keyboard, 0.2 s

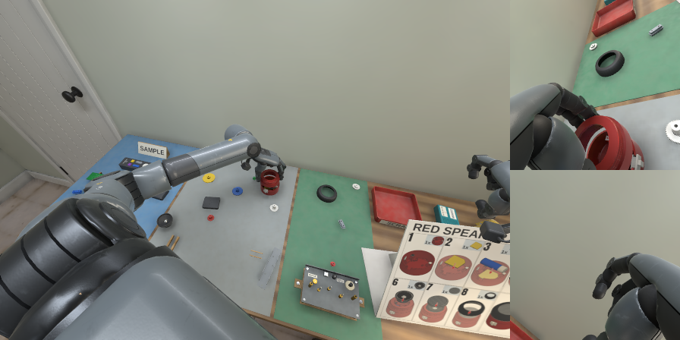R 458 352 260, 28 87 40, 19 -46 87, 26, tips 17 17 108, 27 75 109, 6 44 74, -13 40 67. L 52 614 517, -1 100 -2, -97 -1 -24, 67, tips 16 -8 124, 28 -93 127, 6 -91 124, -13 -42 57. Base. Camera 1515, 0 74 67, 100 0 0

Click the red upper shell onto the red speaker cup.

L> d4 f6 w4 x15
